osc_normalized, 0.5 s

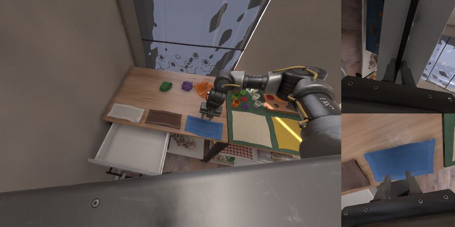R 480 -265 841, 0 0 -100, -37 -93 0, 37. L 230 273 631, 88 -27 -40, 38 -11 92, 16. Base. Head -6 57. Camera 124 -9 1490, 54 -5 -84, -10 -99 0

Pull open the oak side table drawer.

[-0.004, -0.005, 0.002, 0.000, 0.000, 0.000, 0.32, 0.051, -0.021, 0.001, 0.000, 0.000, 0.000, 0.99, -0.002, 0.000, 0.003, 0.000, 0.000]
